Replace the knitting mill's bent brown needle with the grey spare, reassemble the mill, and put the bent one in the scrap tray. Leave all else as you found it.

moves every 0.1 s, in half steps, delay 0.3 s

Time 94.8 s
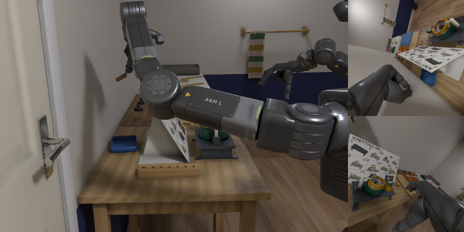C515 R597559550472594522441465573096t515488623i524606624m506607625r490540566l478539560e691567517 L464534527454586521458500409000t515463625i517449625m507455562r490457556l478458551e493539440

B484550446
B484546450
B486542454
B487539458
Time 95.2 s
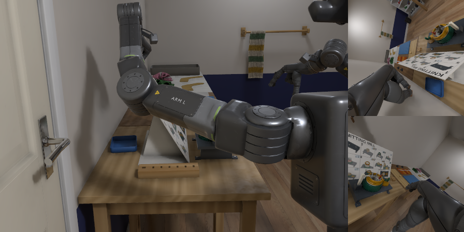C515 R602559539477594527455465583096t515488623i524606624m506607625r490540566l478539560e688567489 L467534540459587529442500419000t515463624i517449625m507455562r490457556l478458551e479539450

B488534462
B489529467
B491525472
B493521477
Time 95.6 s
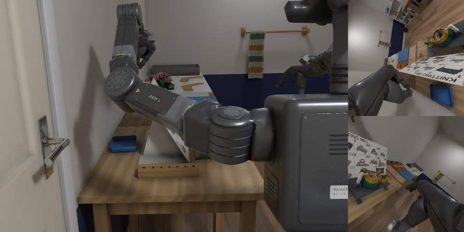C515 R604559530481594530467465588096t515488623i524606624m506607625r490540566l478539560e682567468 L470534550464586535431500428000t515463624i517449625m507455562r490457556l478458551e470539459

B494516483
B496511488
B497507493
hold
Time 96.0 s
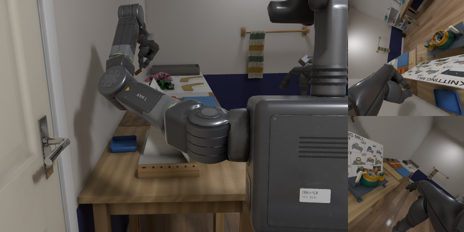C515 R605559524483594531475465591096t515488623i524606624m506607625r490540566l478539560e677567456 L473534556467587538425500434000t516463624i517449625m507455562r490457556l478458551e465539465

hold
hold
hold
hold
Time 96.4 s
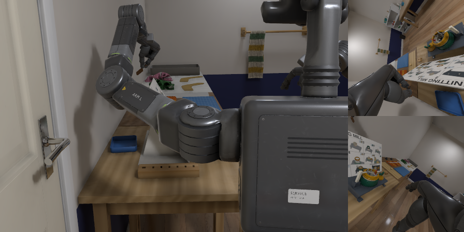C515 R605559523484594531477466591096t515488623i524606624m506607625r490540566l478539560e676567453 L474534558468587538423500436000t516463624i517449625m507455562r490457556l478458551e463539467

hold
hold
hold
hold
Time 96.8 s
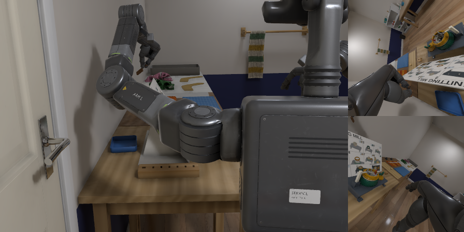C515 R605559523484594531477466591096t515488623i524606624m506607625r490540566l478539560e675567453 L474534558468587538423500436000t516463624i517449625m507455562r490457556l478458551e463539467

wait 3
L501498497
L489504500
L471512504500502500500
L452524510499502503500
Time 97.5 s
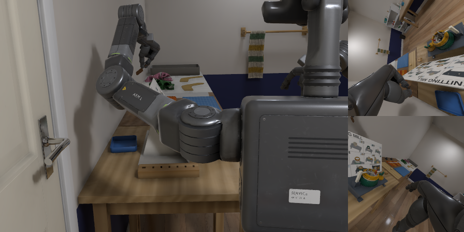C515 R605559523484594531477466591096t515488623i524606624m506607625r490540566l478539560e675567453 L474534558468587538423500436000t516463624i517449626m507455562r490457556l478458551e463539467

L438536513499504503500
L439546515
L445552515499502503500
L458556514499502503500
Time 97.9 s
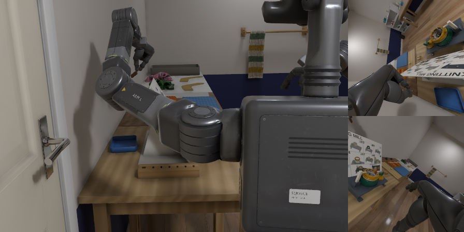C515 R605559523484594531477466591096t515488623i524606624m506607625r490540566l478539560e675567453 L467538560467586538423499437000t516463624i517448626m507455562r490457556l478458551e463540467

L466562512
L475570513
L481576512
L488580512
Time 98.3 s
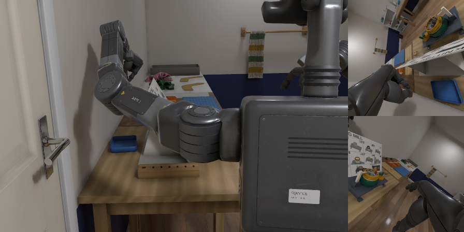C515 R605559523484594531477466591096t515488623i524606624m506607625r490540566l478539560e675567453 L456550563467587538421498438000t516463624i517448626m507455562r490457556l478458551e462543467

L492582512501500502500
L496582511501498502500e491534493
L496582511502496499500
L494580511503492497500
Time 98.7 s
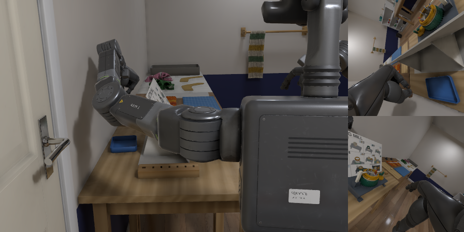C515 R605559523484594531477466591096t515488623i524606624m506607625r490540566l478539560e676567453 L452566566467586538422498438000t516462624i517448626m507455562r490457556l478458551e460551466

L495582513504488494500
L496578515508482492500
L497578514509478492500
L498568512511476491500
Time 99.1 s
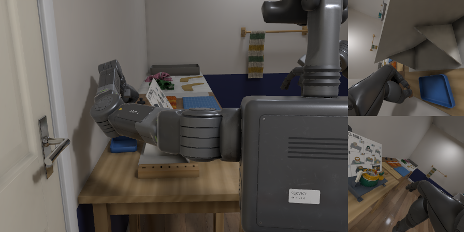C515 R605559523484594531477465591096t515488623i524606624m506607625r490540566l478539560e676567453 L451583569467586538424499435000t516462624i517448626m507455562r490457556l478458551e458558464

L498556512510476489500
L499538507508482492500
L502522504505490496500
L503510501
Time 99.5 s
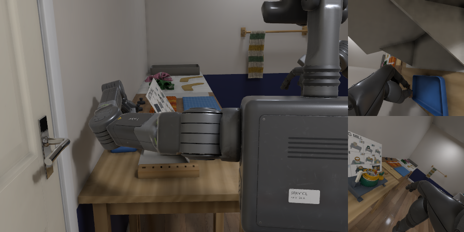C515 R605559523484594531477466591096t515488623i524606624m506607625r490540566l478539560e676567453 L450599572466586538435508424000t516462624i517448626m507455562r490457556l478458551e457566462

L502500499
hold
hold
hold
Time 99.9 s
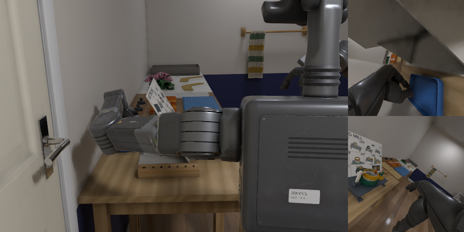C515 R605559523484594531477466591096t515488623i524606624m506607625r490540566l478539560e676567453 L450604574466586538440512421000t516462624i517448626m507455562r490457556l478458551e457570461

Lt502486495i501508497
hold
hold
hold
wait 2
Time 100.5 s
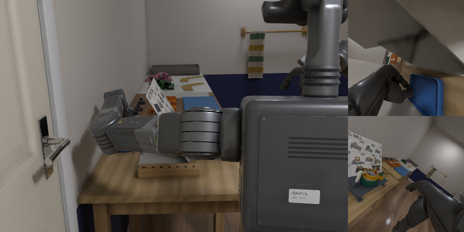C515 R605559523484594531477466591096t515488623i524606624m506607625r490540566l478539560e676567453 L450603574466586538440512421000t516462624i517449625m507455562r490457556l478458551e457570461

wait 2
L501506497
L501514497499500498500
L501526497
L502532499500500496500
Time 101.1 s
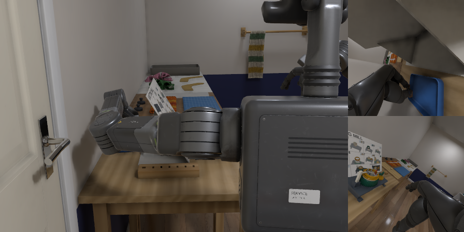C515 R605559523484594531477466591096t515488623i524606624m506607625r490540566l478539560e676567453 L450603574466586538440512421000t516462624i517449625m507455562r490457556l478458551e457570461

L502532499
L502526499
L503520497
L503518497
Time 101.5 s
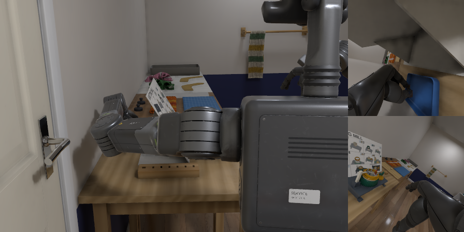C515 R605559523484594531477466591096t515488623i524606624m506607625r490540566l478539560e676567453 L449609574468587538441512421000t516462624i517448626m507455562r490457556l478458551e458572461

L501516497
L501514497
L501508497
L503504497
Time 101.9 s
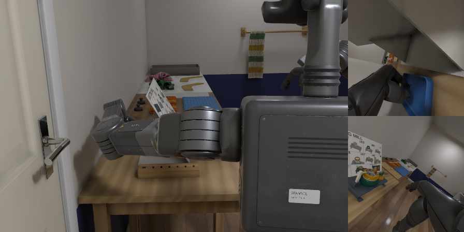C515 R605559523484594531477466591096t515488623i524606624m506607625r490540566l478539560e676567453 L450614574469587538441513421000t516462624i517448626m507455562r490457556l478458551e459574461

hold
hold
hold
hold
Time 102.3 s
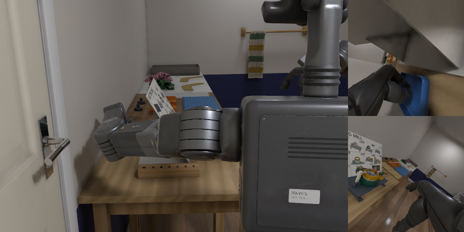C515 R605559523484594531477466591096t515488623i524606624m506607625r490540566l478539560e676567453 L450617574469587538441513421000t515462624i517448626m507455562r490457556l478458551e459575461

hold
Lt501491497i501505498
Lt500498500i500501500
Lt500501500i500499500
Lt500501500i499498501
Lt501501500i500498501
Lt500502500i499497501
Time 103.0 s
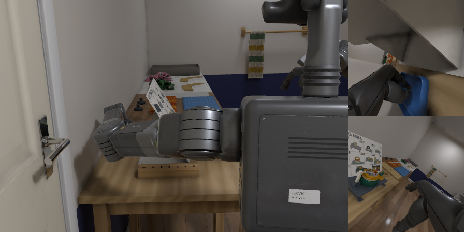C515 R605559523484594531477466591096t515488623i524606624m506607625r490540566l478539560e676567453 L450617574469587538441513421000t515463624i517448626m507455562r490457556l478458551e459575461

Lt500506499i499492500m500501503r500501502l500501501
Lt500511500i499487500m500502507r500500504l500500503
Lt500515500i499483499m500502507r500501504l500501504
Lt500518500i499482499m500500503r500503504l501503504
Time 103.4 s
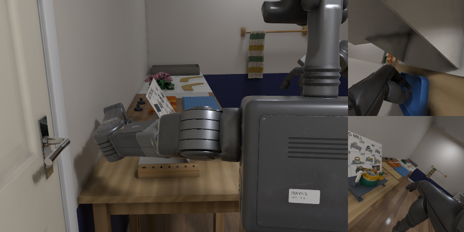C515 R605559523484594531477466591096t515488623i524606624m506607625r490540566l478539560e676567453 L450617574469587538441513421000t515465625i516446626m507455562r490457556l478458551e459575461

Lt500515500i500485500m500501504r500503504l501502505
Lt500508500i500491500r500501505
Lt500501500m500500505
Lt500498500r500500502l500500502
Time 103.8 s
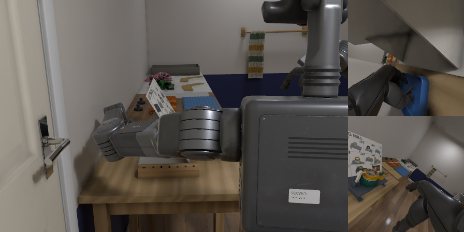C515 R605559523484594531477466591096t515488623i524606624m506607625r490540566l478539560e676567453 L450617574469587538441513421022t515480625i515429626m507457569r490458560l478460555e459575461

Lr500500501
Lr500500501
L501494497
L501490497
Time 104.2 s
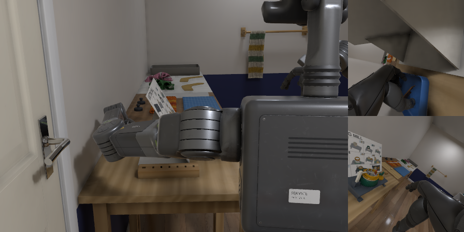C515 R605559523484594531477466591096t515488623i524606624m506607625r490540566l478539560e676567453 L450617574469587538441513421033t515487625i515421626m507457574r490460565l479461559e459575461

L499480498
L499462498e495480504
L499446498
L500432496499504503500
L502422495497510503500
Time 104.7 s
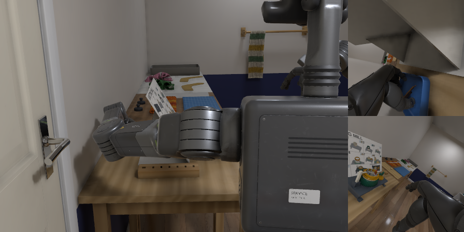C515 R605559523484594531477466591096t515488623i524606624m506607625r490540566l478539560e676567453 L449616574469587538441513421032t515486625i515421626m507456574r490460566l478461560e459575461

L501414491494516507500
L503410488493520509500
L506404484491522510500
L507402482491522510500
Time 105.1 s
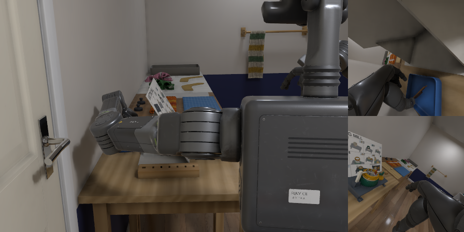C515 R605559523484594531477466591096t515488623i524606624m506607625r490540566l478539560e676567453 L449603573469587538438512422032t515486625i515421626m507456574r490460566l478461560e458569461

L507402480492520508500
L507404480494516507500
L508404477495510504500
L509404476497506503500
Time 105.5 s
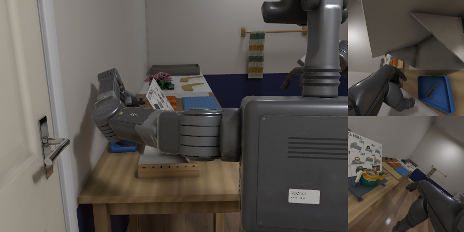C515 R605559523484594531477466591096t515488623i524606624m506607625r490540566l478539560e676567453 L450585571468587538427503432032t515486625i515421626m507456574r490460566l478461560e459560465

L509406476500502500500
L508406479501498497500e506450499
L509406476503494497500
L509404476503490497500
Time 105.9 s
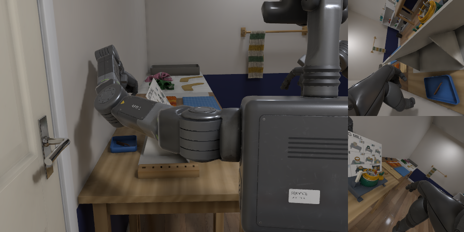C515 R605559523484594531477466591096t515488623i524606624m506607625r490540566l478539560e676567453 L451566567469587538421499438032t515486625i515421626m507456574r490460566l478461560e461551467

L514406477503490497500
L520412481503492497500
L534422488
L548436495
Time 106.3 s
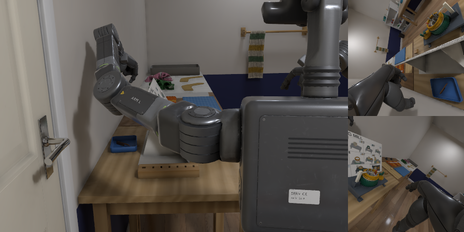C515 R605559523484594531477466591096t515488623i524606624m506607625r490540566l478539560e676567453 L452548563469587538424501436032t515486625i515421626m507456574r490460566l478461560e462542466

L556454500498504501500
L554468503499506503500
L543480503
L528488503499502503500
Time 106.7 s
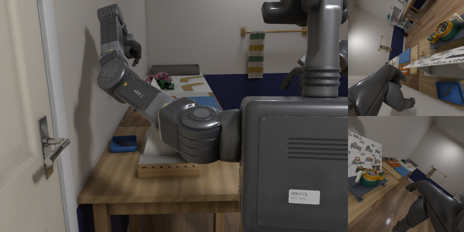C515 R605559523484594531477465591096t515488623i524606624m506607625r490540566l478539560e675567453 L458533561469587538426503433032t515486625i515421626m507456574r490460566l478461560e466534467

L513494499
L506496498
hold
hold
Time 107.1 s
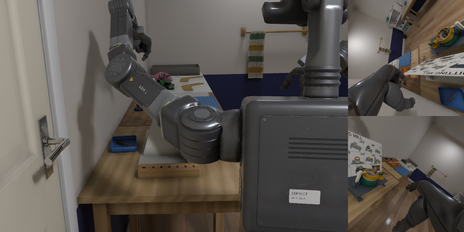C515 R605559523484594531477466591096t515488623i524606624m506607625r490540566l478539560e675567453 L467528562469587538424501435032t515486625i515421626m507456574r490460566l478461560e470531470

hold
hold
hold
hold
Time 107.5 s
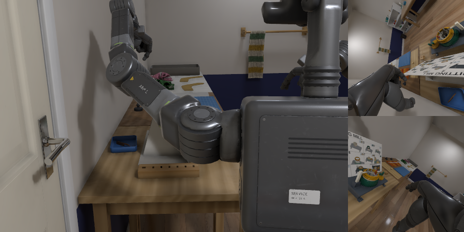C515 R605559523484594531477466591096t515488623i524606624m506607625r490540566l478539560e675567453 L467528562469587538424501435032t515486625i515421626m507456574r490460566l478461560e470531470

hold
hold
hold
hold
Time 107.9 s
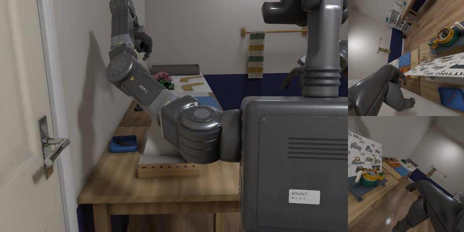C515 R605559523484594531477466591096t515488623i524606624m506607625r490540566l478539560e675567453 L467528562469587538424501435032t515486625i515421626m507456574r490460566l478461560e470531470

done
